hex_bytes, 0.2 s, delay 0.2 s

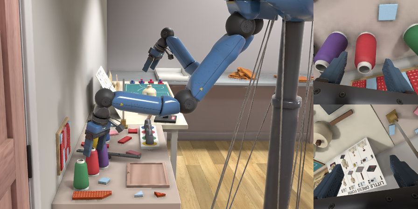R -36 322 2248, -44 88 19, -39 0 -92, 94. L -235 540 1475, -22 97 13, -50 0 -87, 72. Base. Camera 646, 1 23 97, 100 -2 0

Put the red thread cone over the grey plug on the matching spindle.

8008008008008008000007FC7FC87A80980A7FF3B6800800800
